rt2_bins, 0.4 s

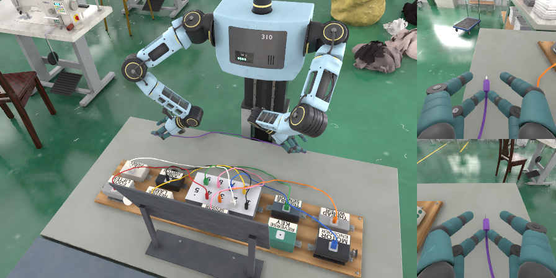R 190 -423 73, 3 -83 -55, -100 -3 -1, 43, tips 18 -29 131, 19 30 131, -19 8 129, -19 -9 130. L 122 198 74, -3 82 -57, 100 5 2, 44, tips 19 30 131, 19 -30 131, -19 -9 130, -19 9 130. Base. Camera 1119 225 1085, -65 -29 -70, -33 94 -7

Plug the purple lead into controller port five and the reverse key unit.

0 175 169 158 184 125 116 156 128 128 128 128 128 128 128 128 128 128 128 128 192 133 158 74 122 135 155 128 128 128 128 128 128 128 128 128 128 128 128 128 128 128
